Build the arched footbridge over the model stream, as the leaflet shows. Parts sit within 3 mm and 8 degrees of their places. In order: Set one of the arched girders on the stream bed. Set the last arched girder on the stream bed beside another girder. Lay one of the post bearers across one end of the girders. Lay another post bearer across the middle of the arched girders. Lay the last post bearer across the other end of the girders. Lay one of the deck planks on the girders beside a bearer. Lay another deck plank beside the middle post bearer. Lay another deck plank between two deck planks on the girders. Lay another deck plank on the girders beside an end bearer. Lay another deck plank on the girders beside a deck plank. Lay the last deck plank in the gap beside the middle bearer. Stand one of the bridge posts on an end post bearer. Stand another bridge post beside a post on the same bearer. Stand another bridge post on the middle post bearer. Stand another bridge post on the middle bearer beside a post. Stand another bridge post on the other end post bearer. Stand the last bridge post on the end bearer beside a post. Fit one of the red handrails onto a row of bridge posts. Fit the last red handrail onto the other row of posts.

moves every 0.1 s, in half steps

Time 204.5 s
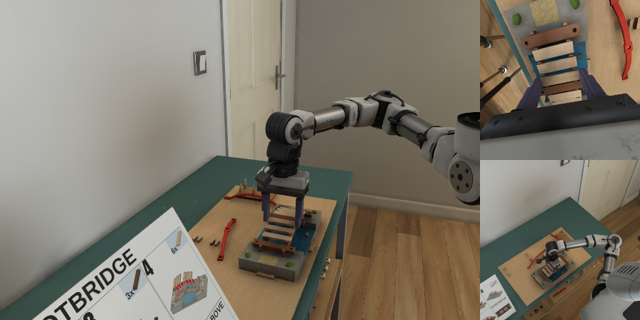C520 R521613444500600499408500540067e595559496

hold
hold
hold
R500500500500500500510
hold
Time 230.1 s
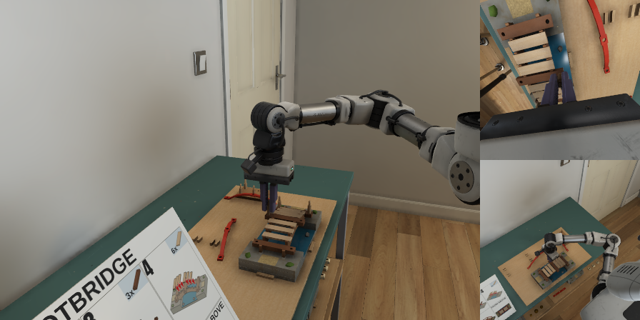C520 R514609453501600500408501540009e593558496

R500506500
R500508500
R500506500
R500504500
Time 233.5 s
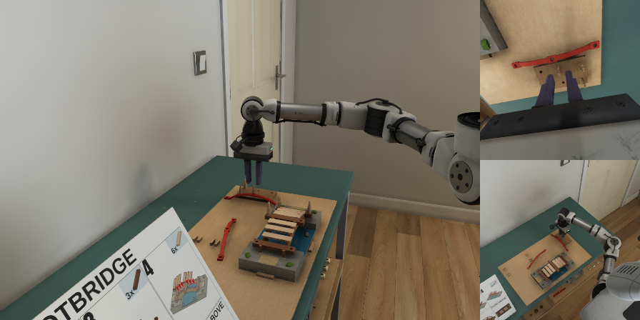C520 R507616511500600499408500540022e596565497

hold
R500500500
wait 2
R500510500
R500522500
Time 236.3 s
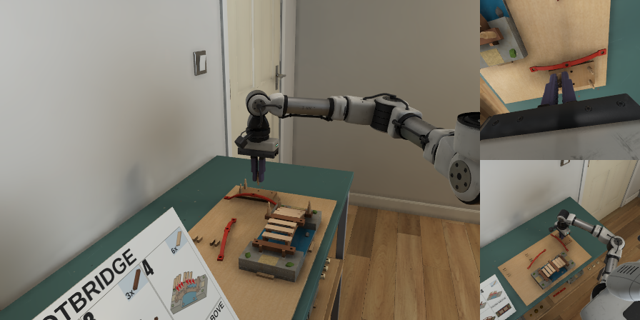C520 R511609500500600500408500540009e601561497

R540468400e529492503
R540476396e527490502
R542480393
R542484393
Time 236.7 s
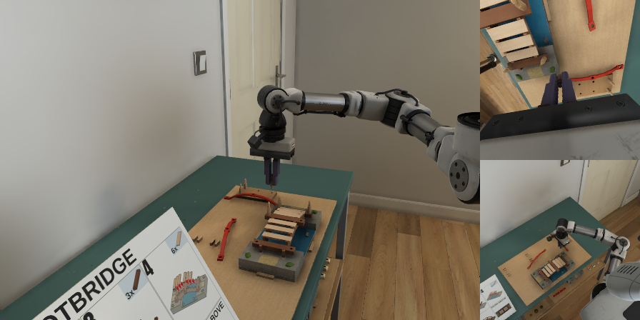C520 R520603479500600500408500540009e607559498

R542490393
R542496393
R540500394
R535508405
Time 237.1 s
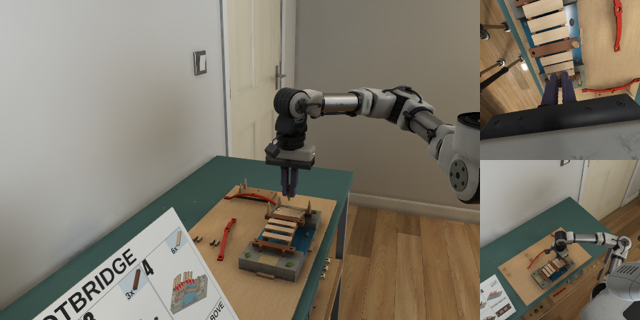C520 R529602456500600500408500540009e608556497

R530518422
R519520448
R509520475
R503514492
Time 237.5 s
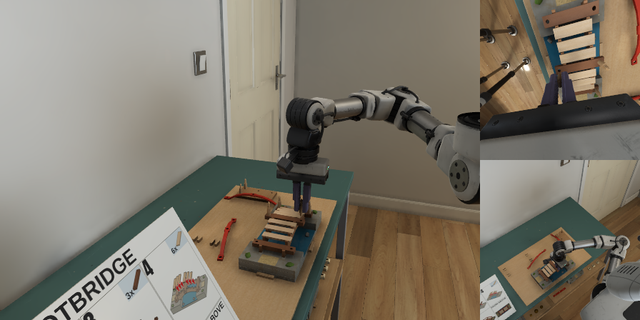C520 R533606445501600500408500540009e605556497

hold
R500502500
hold
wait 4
R500504500
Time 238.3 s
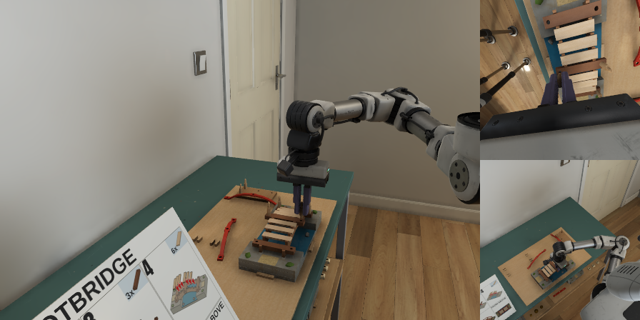C520 R533607444501600500408501540009e605557497

R500508500
R500508500
R500508500
hold
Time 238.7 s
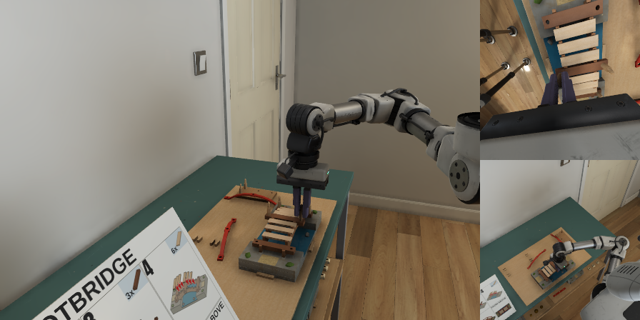C520 R533609444501600500408501540009e605558497

hold
hold
R500504500
R500508500
R500508500
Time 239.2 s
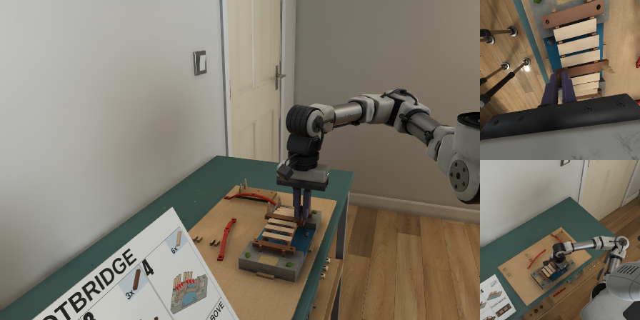C520 R533610444501600500408501540009e605558498

R500506500
hold
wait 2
R500500500500500500510
hold
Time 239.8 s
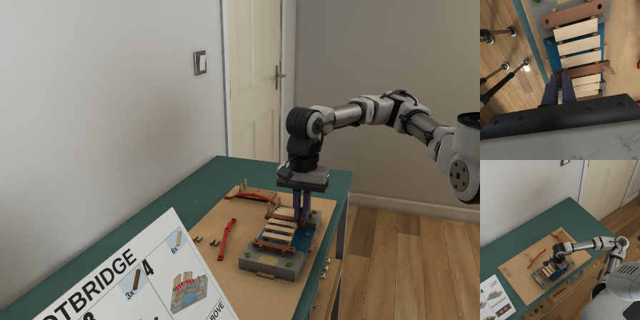C520 R533610444501600500408501540009e605559498

hold
hold
hold
hold
R501494502
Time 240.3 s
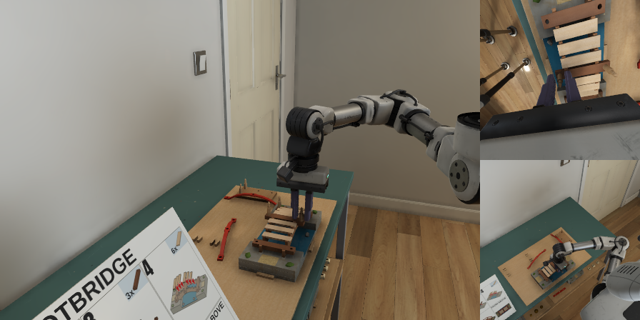C520 R533610444501600500408501540019e605559498

R501486502
R500470500
R500454500
R499452503500500500503
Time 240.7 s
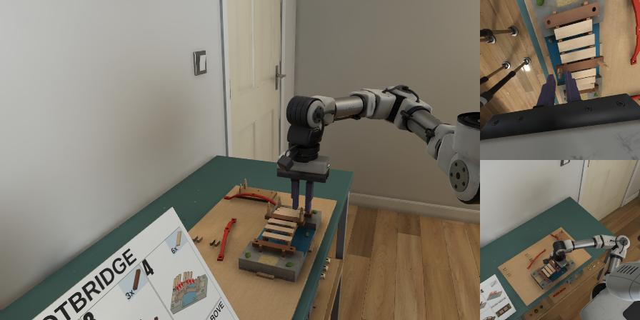C520 R533603444501600500408501540019e606556497

R497466508
R490482524
R482494545
R472504568
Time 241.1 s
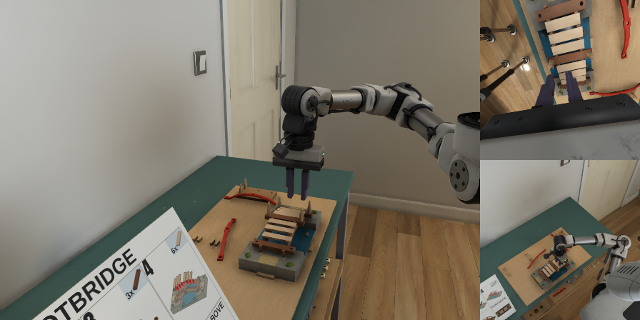C520 R531599450501600500408501540022e607554497

R463512587
R458516600
R457516603
R457518603
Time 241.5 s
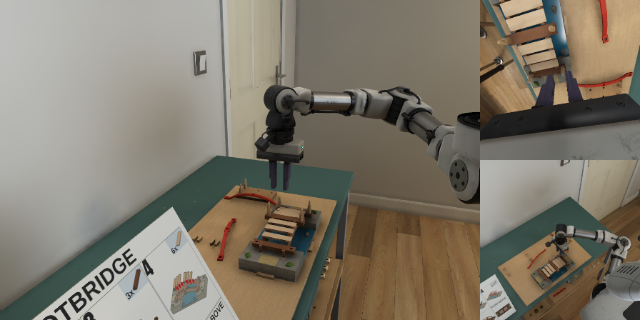C520 R522602473501600499408501540022e607557498

R457520603
R455520604
R455520604
R457522603
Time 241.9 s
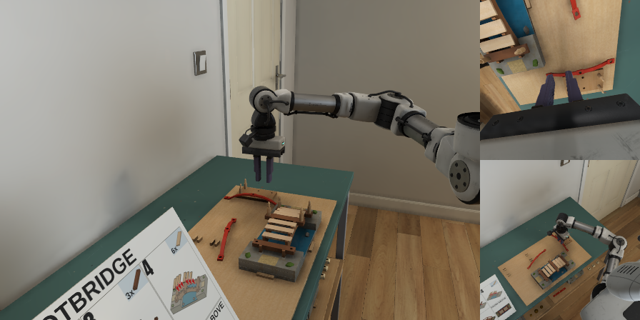C520 R513607495501600499408501540022e603560497

R457524603
R456526601
R457526599
R463524587
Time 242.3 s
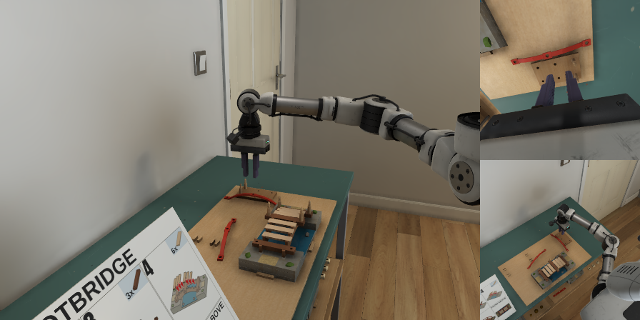C520 R504612516500600499408501540022e593563496

R471522569
R478520544
R487516521
R496512506
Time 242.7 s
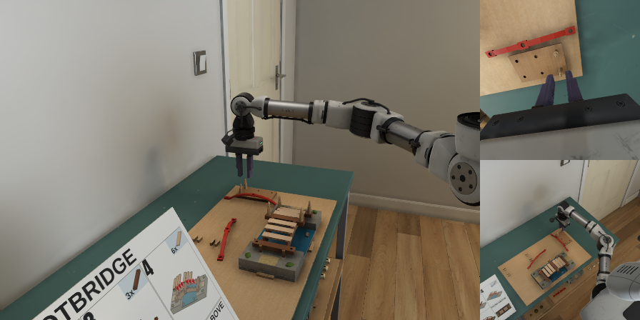C520 R501616524500600499408500540022e585564494

R498506501
hold
hold
R500500500
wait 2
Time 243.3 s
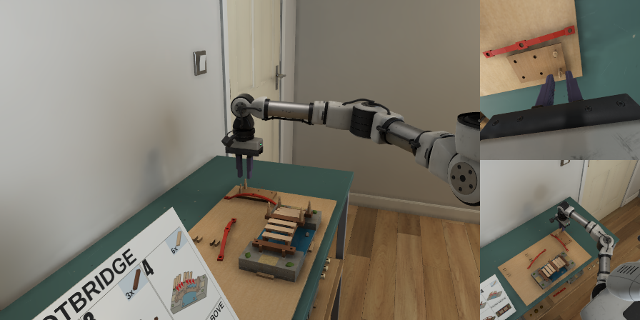C520 R501616524500600499408500540022e585565494

R500510500
R500522500
R500532500
R500536500
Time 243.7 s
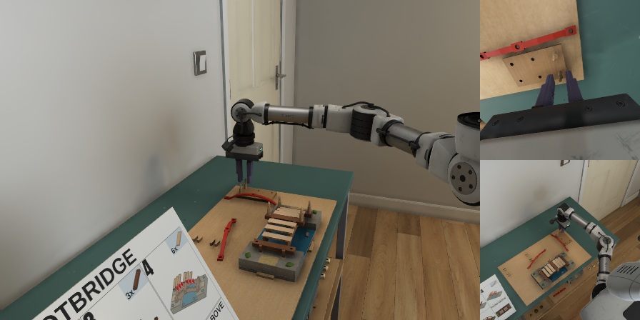C520 R500621524500600499408500540022e585567494

R500532500
R502522499
R502512499
hold
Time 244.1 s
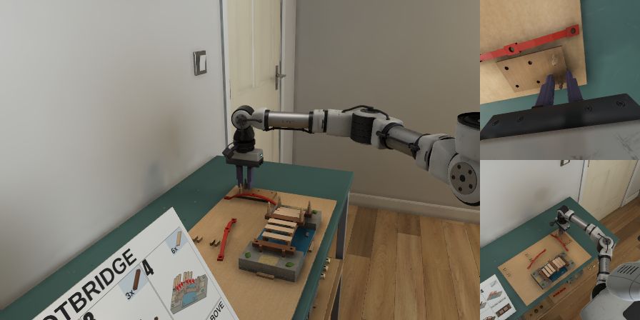C520 R501625524500600500408500540022e586569494

hold
R498500501500500500485
hold
R500500500
hold
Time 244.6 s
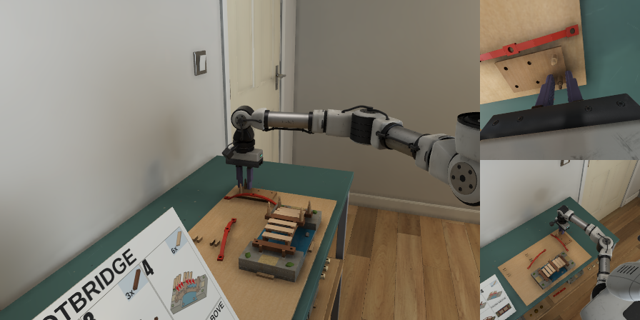C520 R501626524500600500408500540015e586569494

hold
hold
hold
R500492500
R500482500
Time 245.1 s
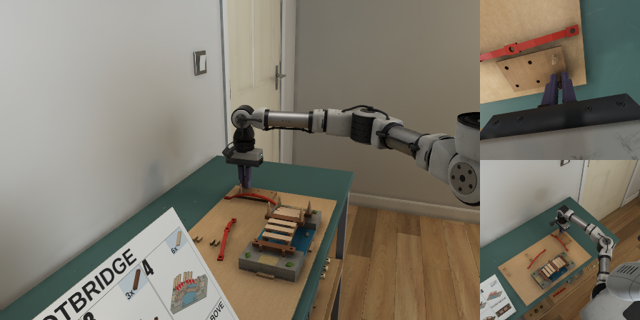C520 R501624524500600500408500540009e586569494

R500470500
R500462496
R501458478
R502456454e517488504
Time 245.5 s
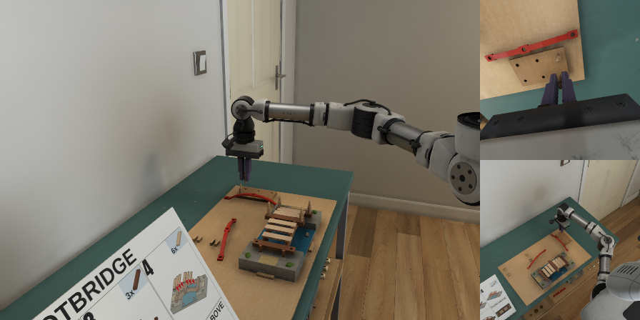C520 R501616521500600500408500540009e586565494

R504460427e524486505
R505468404e522490506
R507476393e515492505
R506484391e510494502
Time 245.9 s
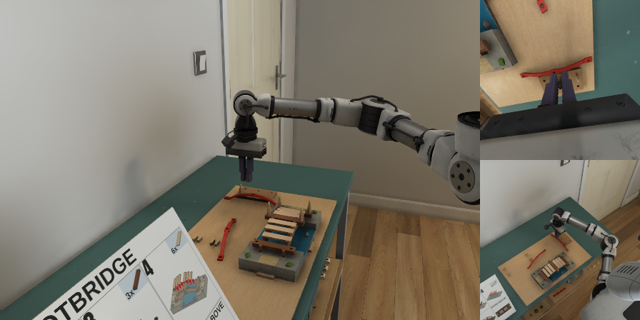C520 R502610501500600500408500540009e591563496

R505490389e504492500
R505492389
R505494389
R505498389
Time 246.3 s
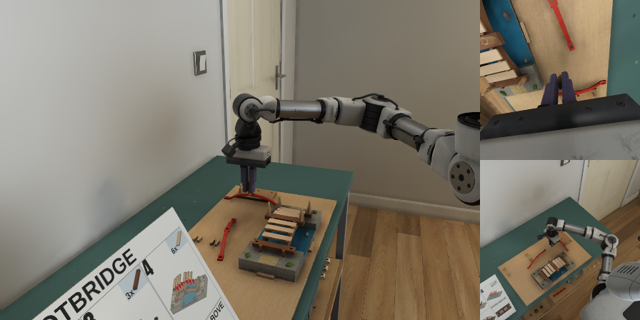C520 R503608477500600500408500540009e591561495

R506500387
R506500387
R505502389
R506504391
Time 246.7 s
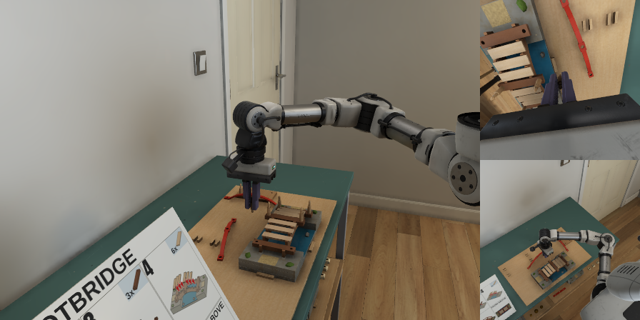C520 R504609453500600500408500540009e585560494

R506508395
R506510402
R505510420
R504510442
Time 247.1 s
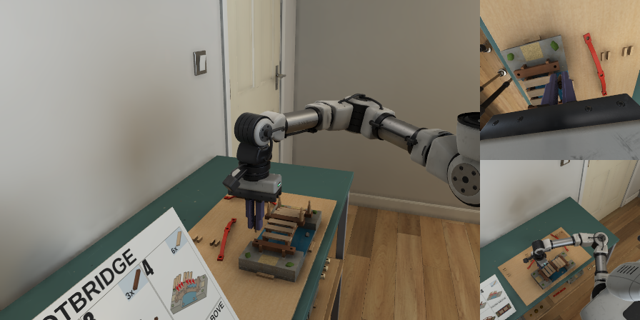C520 R505611434501600500408500540009e576559490

R501512467
R499512487
hold
R500502500
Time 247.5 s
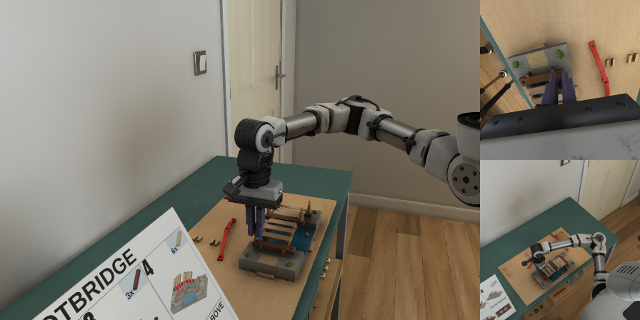C520 R505613431501600500408501540009e574560489

hold
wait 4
R501504502
R501508502
R501510502
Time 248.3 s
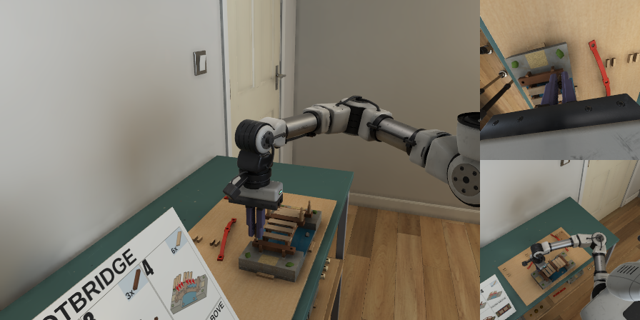C520 R505614432501600500408501540009e574561489

R500508500
hold
hold
hold
R500504500
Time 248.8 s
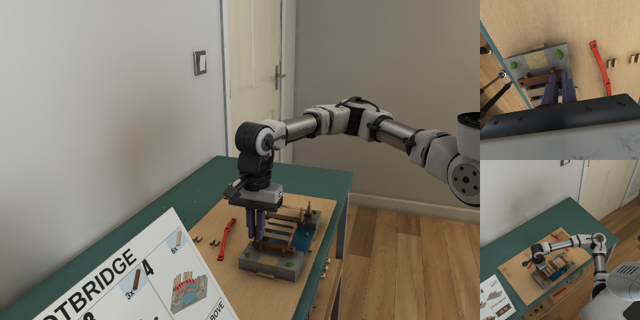C520 R505615432501600500408501540009e574561489

R500508500
R500508500
R500506500
hold
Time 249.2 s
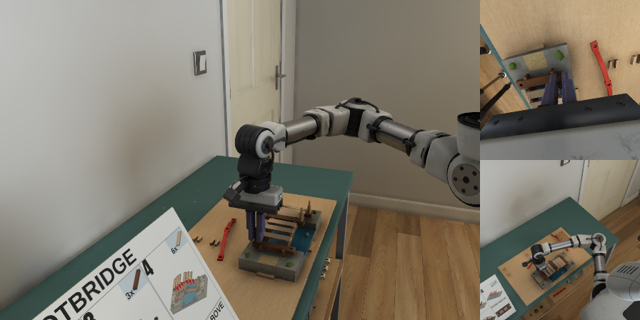C520 R505616432501600500408501540009e574562489

hold
hold
R500500500500500500510
hold
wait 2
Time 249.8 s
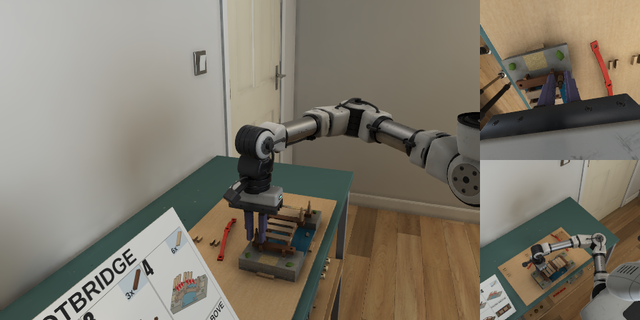C520 R505616432501600500408501540019e574562489

hold
hold
R500496500
R500486500
R500470500e499490498
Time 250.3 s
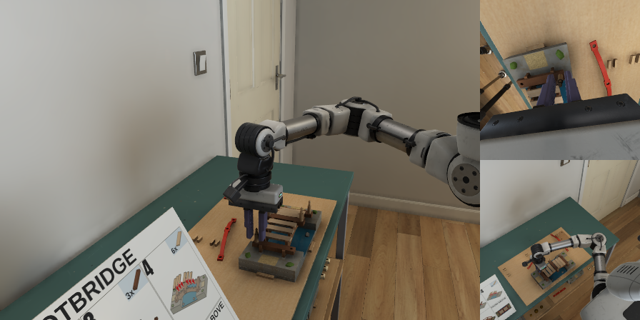C520 R505614432501600500408501540019e574561489

R501454502e498482496
R500452504500500500503e501478497
R499464507e504484500
R498480520e510494504
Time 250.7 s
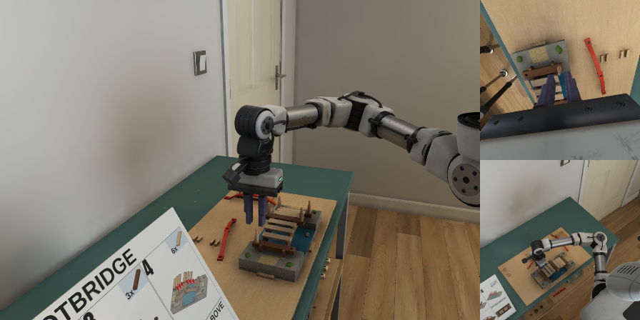C520 R505606433500600500408500540022e575558489

R495492545e522500510
R493498570e527506512
R489504592
R487508603
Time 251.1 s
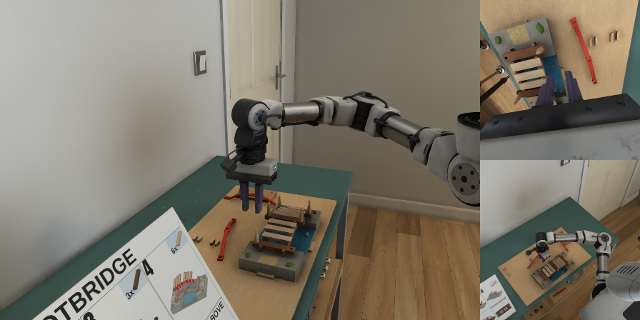C520 R503605449500600500408501540022e580559492

R488508609
R489510611
R489512611
R490514609
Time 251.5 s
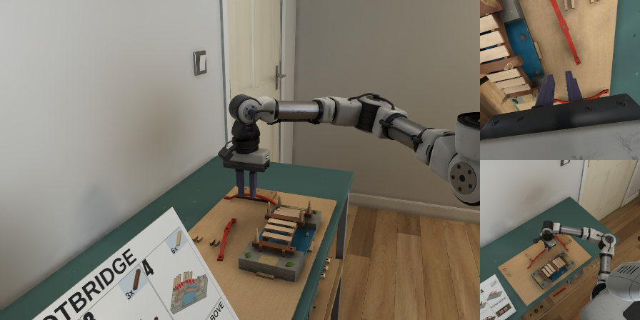C520 R501608473500600499408501540022e587561494

R488514609
R488514609
R487514608
R489516607
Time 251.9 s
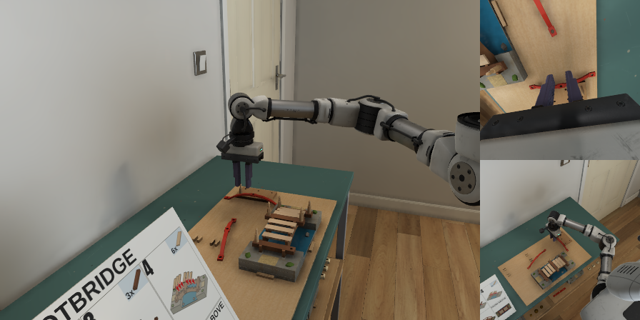C520 R499611496500600499408501540022e588562495

R487518603
R488518590
R492518569
R495516544
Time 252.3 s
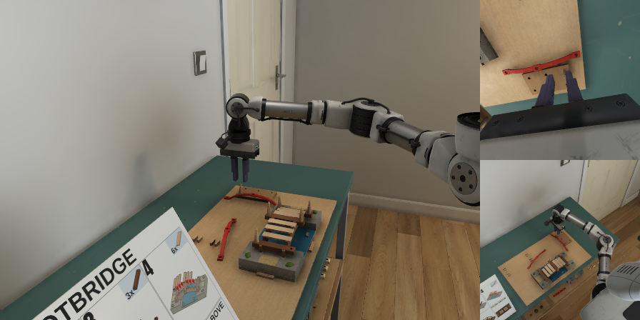C520 R497614513500600499408500540022e585564494

R496514521
R498510505
R500506500
R500502500500500500500
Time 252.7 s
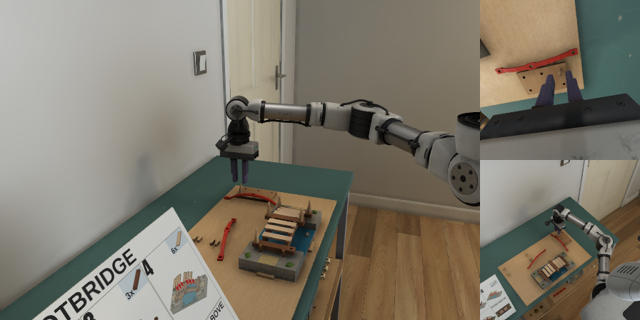C520 R497616515500600499408500540022e584565494

hold
hold
R500510500
R500522500
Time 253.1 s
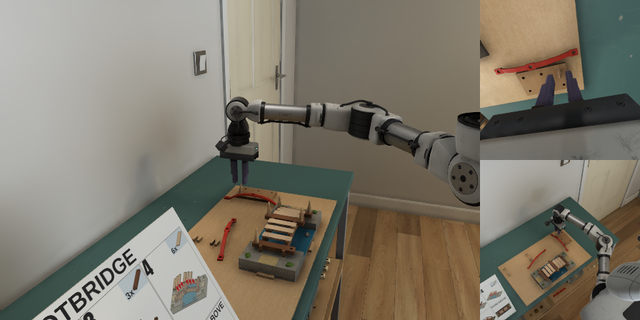C520 R497618515500600499408500540022e584565494

R500532500
R500536500
R500532500
R500522500
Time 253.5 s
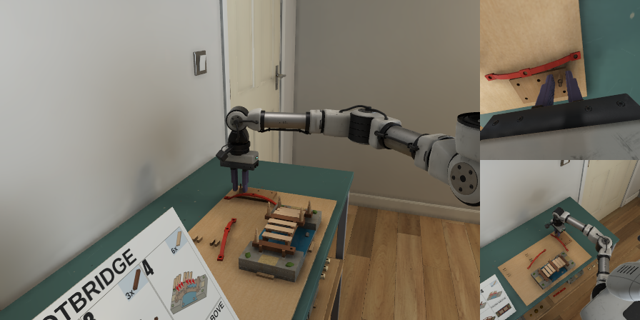C520 R496624515500600499408500540022e584569494

R500512500
R500506500
hold
R500500500500500500485
hold
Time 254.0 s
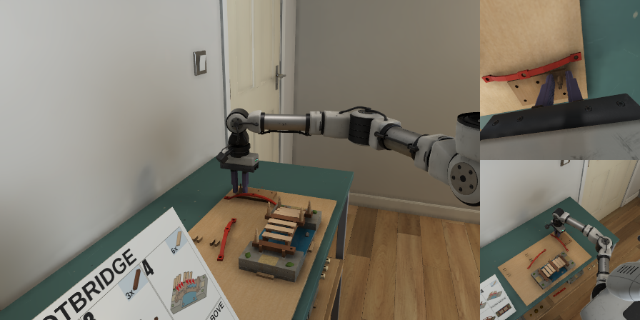C520 R497626515500600499408500540022e584570494

R500500500
hold
hold
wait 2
R500492500
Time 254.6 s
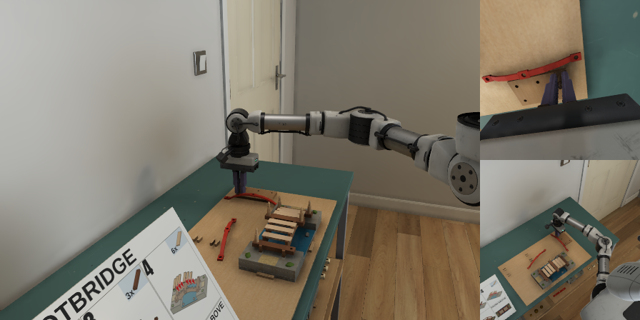C520 R496626515500600499408500540009e584570494

R500482500
R500470500
R501458497
R506444482
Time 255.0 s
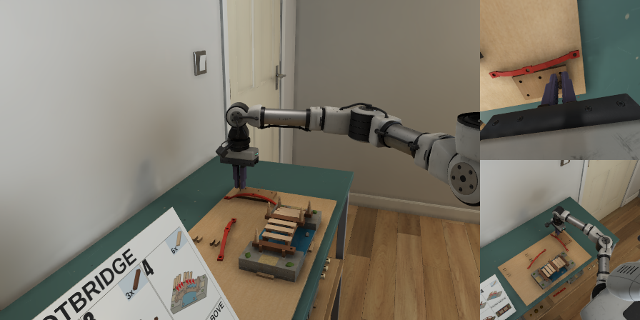C520 R497620515500600499408500540009e584567494

R510436463
R519436438e527476506
R526444417
R530454407
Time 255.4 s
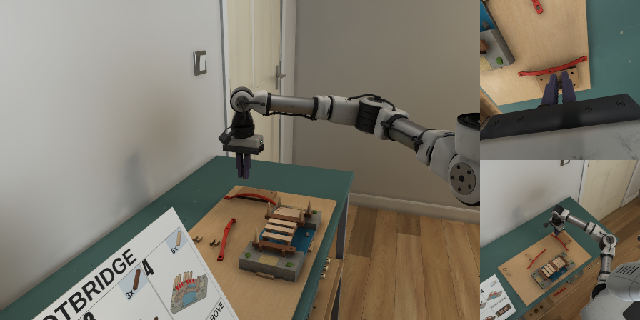C520 R500608505500600500408500540009e589561495

R529462401
R530470396
R532474395
R532480395
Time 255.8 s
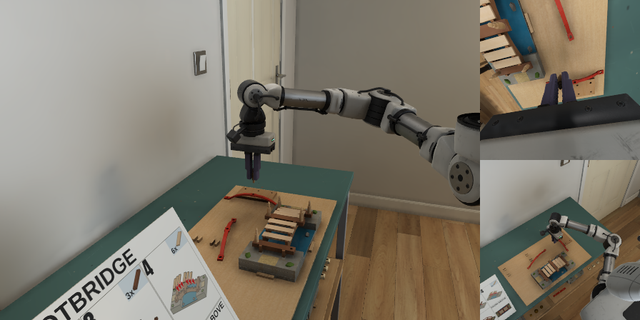C520 R507600481500600500408500540009e594557496

R531484393
R533490393
R533492393
R533498393
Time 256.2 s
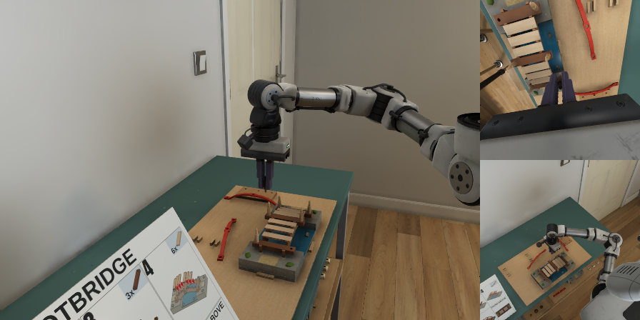C520 R514597458500600500408500540009e594554495

R532502391
R530510392
R532518395
R529530405
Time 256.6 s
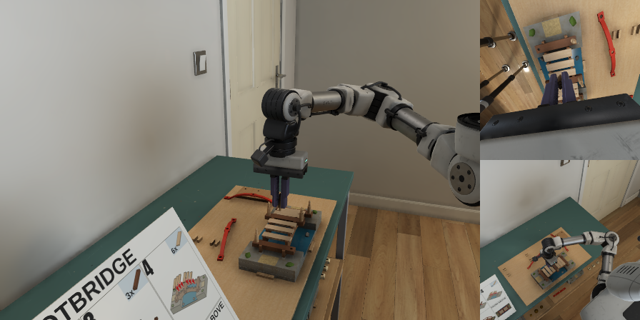C520 R520599436500600500408500540009e588552493

R525542420
R517550447e469524494
R508554473
R502542490
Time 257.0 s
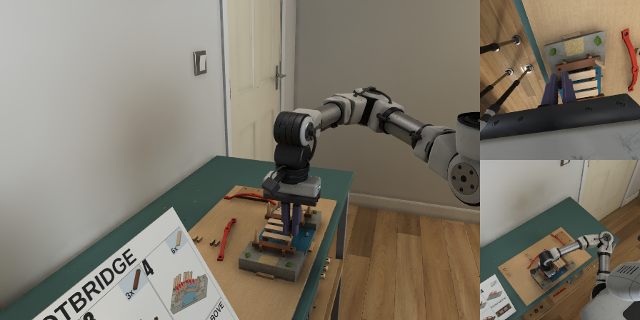C520 R524608424501600500408501540009e582556492

R501526497
R500512500
hold
hold
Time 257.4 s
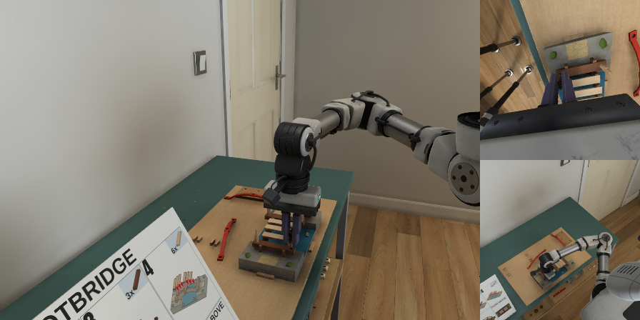C520 R524613423501600500408501540009e582558492

hold
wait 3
R500504500
R501508502
R501508502
